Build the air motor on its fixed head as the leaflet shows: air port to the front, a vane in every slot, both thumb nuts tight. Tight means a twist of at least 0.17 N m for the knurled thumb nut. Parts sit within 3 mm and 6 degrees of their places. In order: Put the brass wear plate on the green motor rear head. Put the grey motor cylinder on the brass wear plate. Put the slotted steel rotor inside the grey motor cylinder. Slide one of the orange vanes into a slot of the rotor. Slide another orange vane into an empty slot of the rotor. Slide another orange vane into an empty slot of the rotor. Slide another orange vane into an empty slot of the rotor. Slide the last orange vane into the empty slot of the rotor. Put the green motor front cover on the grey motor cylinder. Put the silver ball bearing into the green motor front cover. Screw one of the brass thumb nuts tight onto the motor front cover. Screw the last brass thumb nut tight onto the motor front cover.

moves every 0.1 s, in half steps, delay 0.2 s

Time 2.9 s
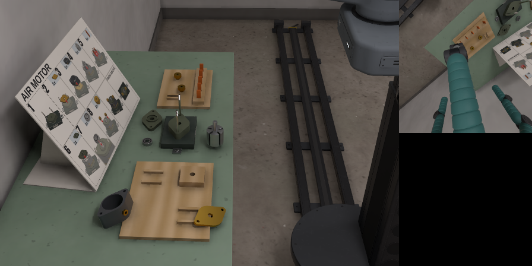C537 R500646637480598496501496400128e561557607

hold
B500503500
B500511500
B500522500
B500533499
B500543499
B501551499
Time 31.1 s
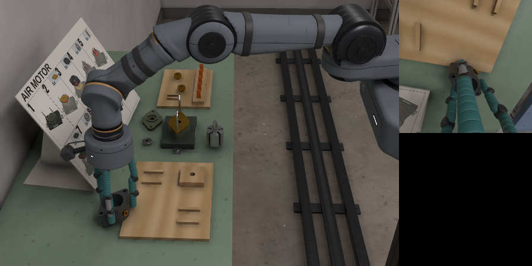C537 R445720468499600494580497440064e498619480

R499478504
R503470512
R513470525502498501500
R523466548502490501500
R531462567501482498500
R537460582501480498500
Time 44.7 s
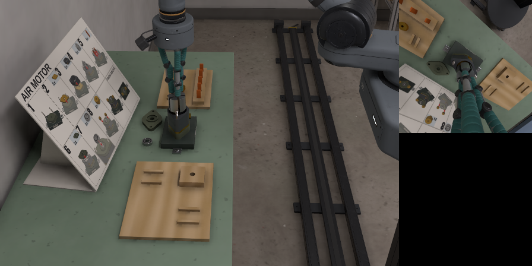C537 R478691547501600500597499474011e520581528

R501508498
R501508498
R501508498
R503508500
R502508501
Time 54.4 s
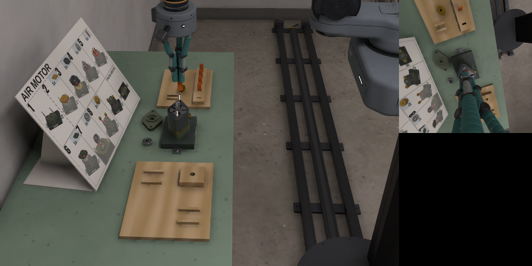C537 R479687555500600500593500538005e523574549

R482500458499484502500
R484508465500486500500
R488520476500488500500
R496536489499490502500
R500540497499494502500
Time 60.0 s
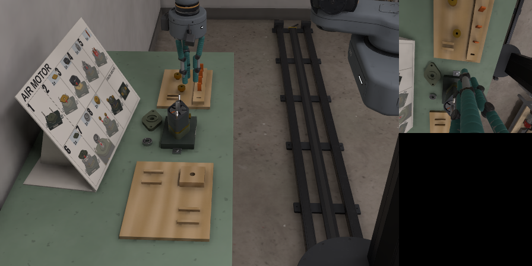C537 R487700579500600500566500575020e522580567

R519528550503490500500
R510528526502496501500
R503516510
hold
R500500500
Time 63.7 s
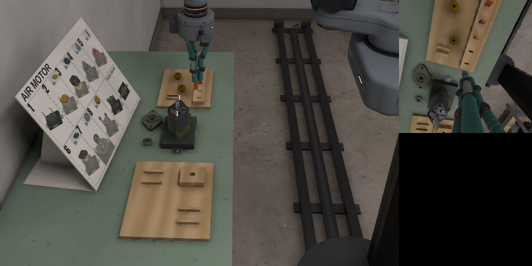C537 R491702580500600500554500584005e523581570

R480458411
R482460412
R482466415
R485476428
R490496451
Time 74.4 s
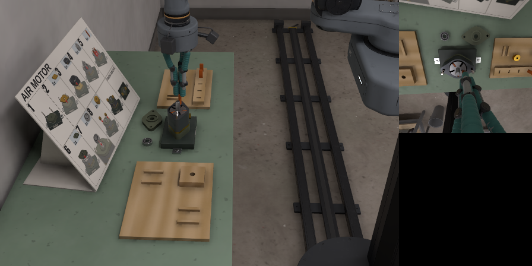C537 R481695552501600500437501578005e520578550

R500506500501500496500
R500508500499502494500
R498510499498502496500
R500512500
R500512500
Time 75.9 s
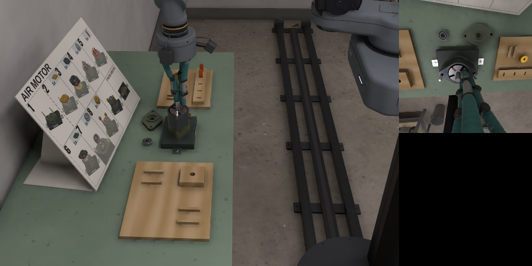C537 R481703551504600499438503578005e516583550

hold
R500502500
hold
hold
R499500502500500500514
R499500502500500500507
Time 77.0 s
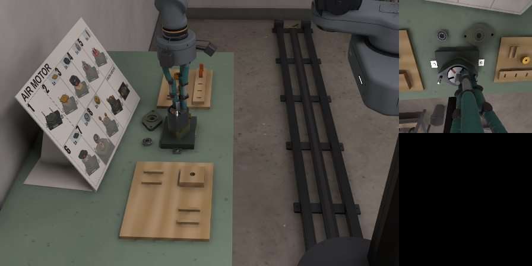C537 R480705552503600499438503578013e515585550

R500466500
R500458500
R502462504501500498507
R502474517501502498500
R505488529
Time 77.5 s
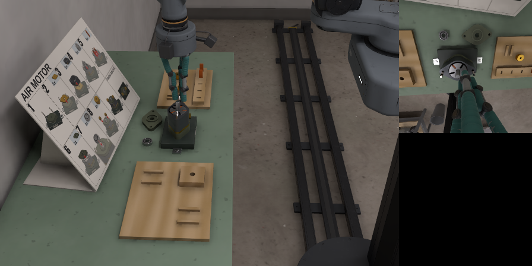C537 R481698552503600499438503578013e518581550

R508498539500502500500
R509504547500504500500
R514510567502506501500
R518516588500508503500
R521518600499508502500
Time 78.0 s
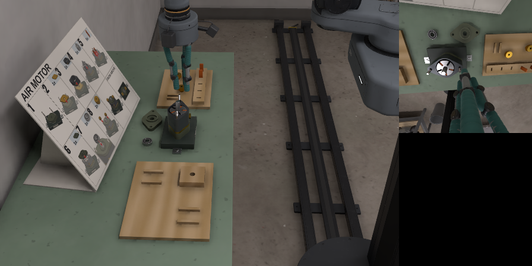C537 R482696562503600500440502580020e520579555

R521518603500508500500
R521518603502510501500
R520520602502510501500
R521520603502508501500
R521518603502508501500
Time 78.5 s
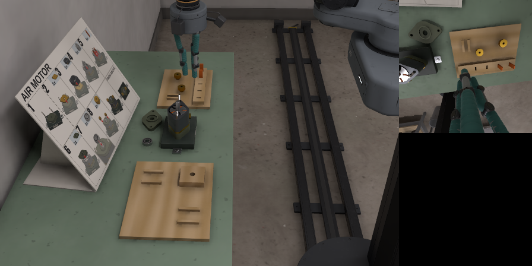C537 R487700586502600499446502584020e523582573

R519516593500508503500
R515518578500506503500
R511522551502504501500
R505524526
R500516510
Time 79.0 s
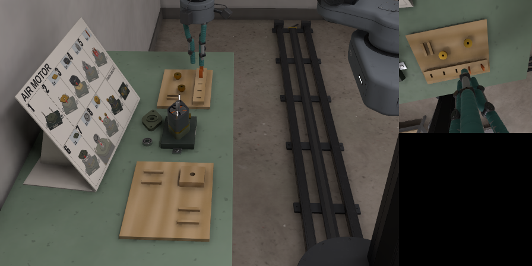C537 R493706614501600499453502588020e527590591

hold
hold
hold
R501516498502504501500
R501530498502506501500
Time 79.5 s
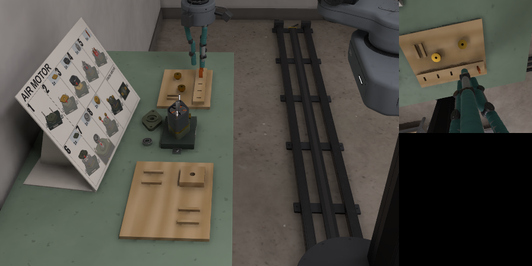C537 R493709616501600499453501588020e527593594

R500530497500504500500
R498524499
hold
R500504500
hold
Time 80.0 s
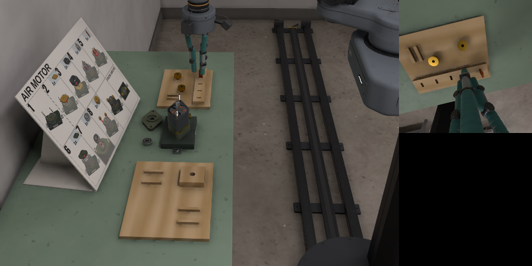C537 R493715616501600500456501590020e525596594

hold
R500500500500500500480
hold
hold
hold
hold
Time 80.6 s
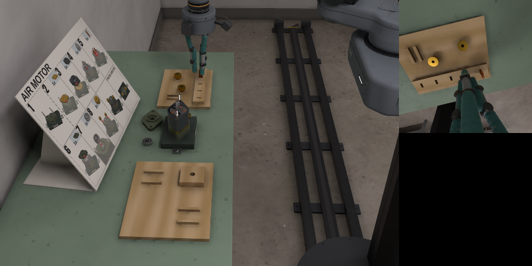C537 R493716616501600500456500590012e525597595

hold
hold
hold
hold
hold
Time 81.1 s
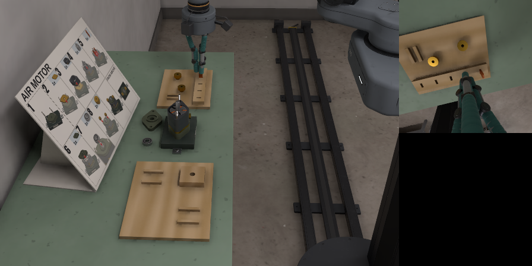C537 R493716616501600500456500590005e525597594

R500484500
R500470500
R499470494
R497474485500502500500
R489474461500510500500
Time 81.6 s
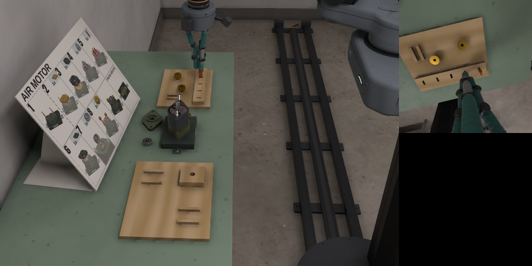C537 R493711616500600500456500590005e526594594

R481472440498518499500
R477468422500522497500
R474466409501524498500
R472464405500524500500
R472464402498524499500
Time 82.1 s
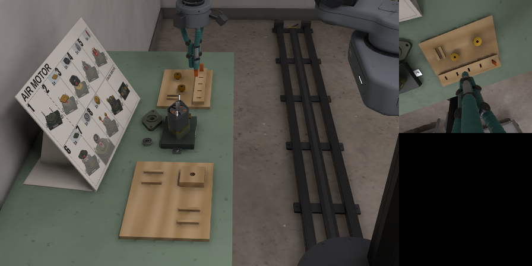C537 R489703601501600500469500595005e525587584

R474464404498524499500
R474464404498524499500
R472464405499524502500
R472464405499526502500
R477470416498522499500
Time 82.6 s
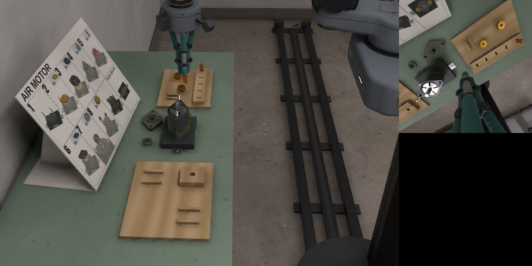C537 R482693574501600500492500600005e523579565

R478478427498518499500
R483488444500514500500
R488498457500512500500
R491510470499510502500
R493524477499508502500
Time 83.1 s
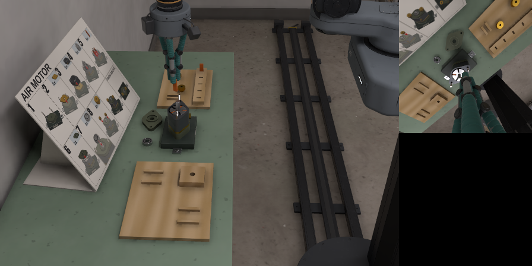C537 R476687554501600500510499600005e522576549

R497536488500506500500
R498542496500504500500
R497528500499502502500
hold
hold
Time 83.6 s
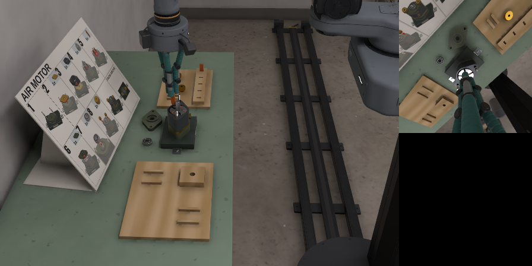C537 R475695550501600500516500599005e517580546

hold
hold
R500504500500502500500
R501508498502504501500
R501512498
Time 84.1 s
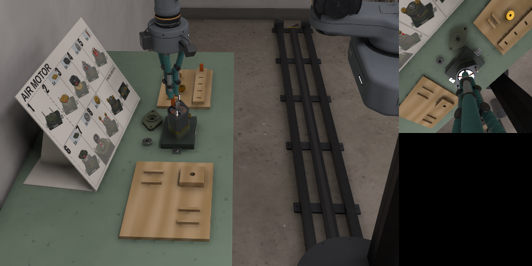C537 R475695550500600500516500599005e517580547

R501512498
R500512500
R500512500
R500510500
R500510500
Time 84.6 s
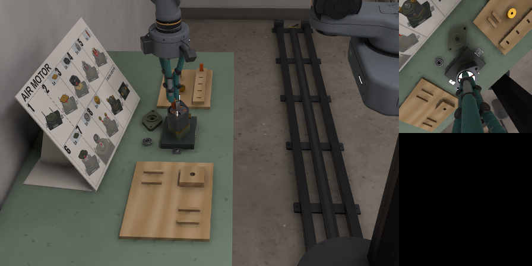C537 R475699550500600500518500598005e516582546

R500510500
R500512500
R500512500
R499510502
R499510502
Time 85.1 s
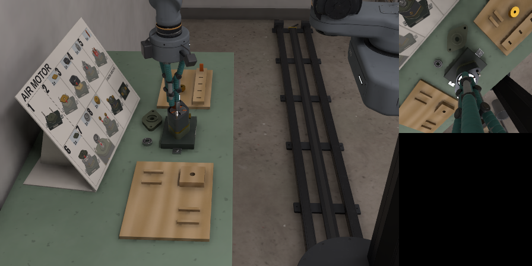C537 R475702550500600500518500598005e515583546

R500512500
R500512500
hold
R500502500
hold
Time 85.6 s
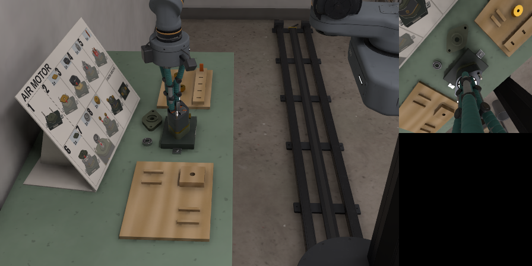C537 R475705550500600500518500598005e513585546

hold
R500500500500500500514
R500500500501500498507
hold
R500500500500500500500
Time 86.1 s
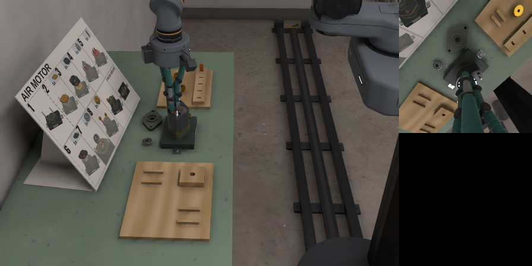C537 R475705550500600501518499598010e513585546

hold
hold
R500484500
R500466500
R500460500500502500500
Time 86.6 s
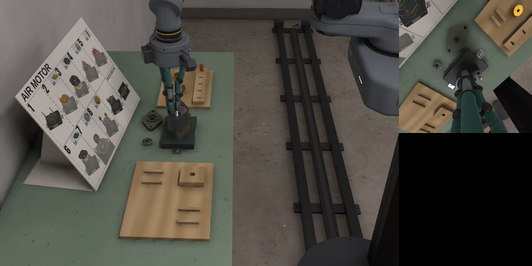C537 R475705550500600501518499598013e513586546

R500462503500506500507
R503474515500512500500
R508486529500516500500
R511494539500520500500e508496532
R511500541498524499500
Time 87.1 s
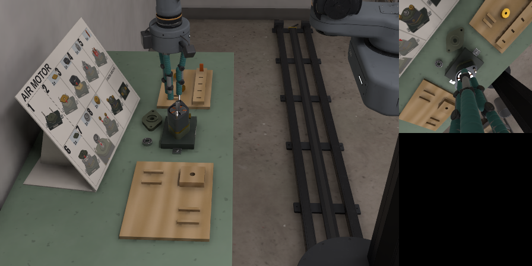C537 R476695552500600501524499597020e517580547

R514504554498524499500
R517508563500526500500
R519510573500538500500
R522512583500548500500
R523514591500550500500
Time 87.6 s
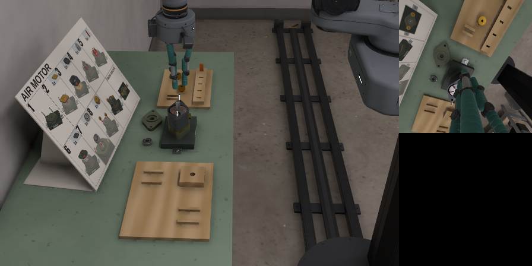C537 R479696564500600500543500590020e519580556

R523516594500550500500
R524516597500552500500
R525516598500552500500
R525516598502550501500
R525516598502550501500
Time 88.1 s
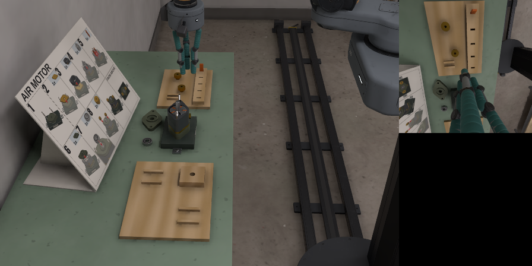C537 R485700592501600499583500556020e522583573

R525516598500550500500
R523516594500548500500
R520514579502544501500
R516512558502536501500
R509518537502520501500
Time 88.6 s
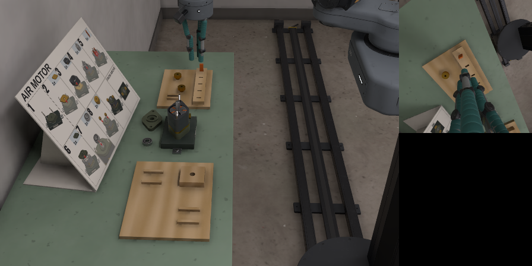C537 R492705618501600499599499511020e526591591

R504522521
R503516510
R500506503501500498500
R500500500
hold
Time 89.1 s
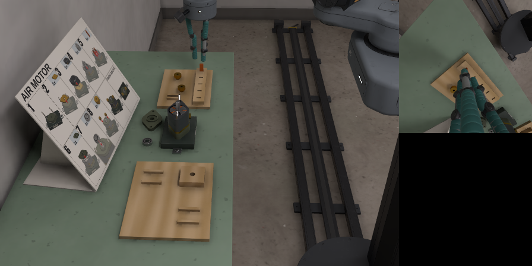C537 R494709626500600499600500498020e528596597

R498502499
R500516497
R500528497502502501500
R498530499
R500524500
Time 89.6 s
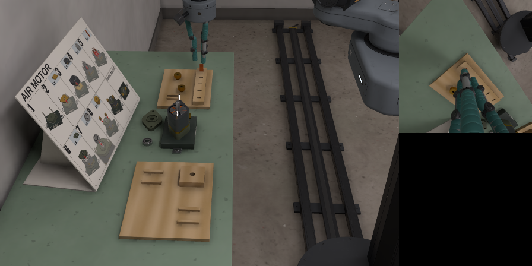C537 R494711626501600499600499498020e527597597

R500512500500500500500
R500504500
hold
hold
R502500501500500500480
hold
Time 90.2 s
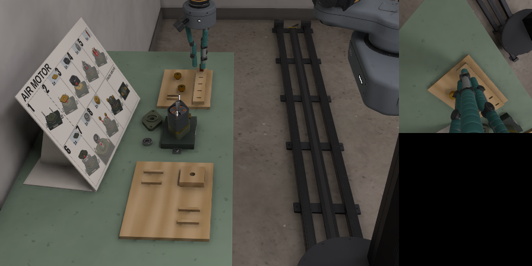C537 R494716625501600500600499497020e526601598

hold
hold
hold
hold
hold
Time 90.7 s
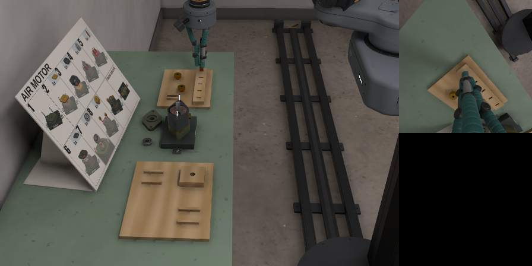C537 R494716626501600500600499497006e526601598

hold
hold
hold
R500484500
R498470499
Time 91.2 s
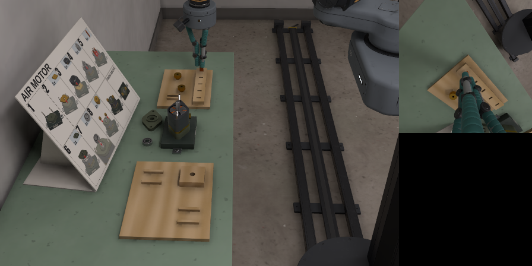C537 R494716626501600500600499497005e526601598

R499468492500498500500
R498474483500494500500
R494478465498478499500
R490478444498460499500
R486474421500448500500
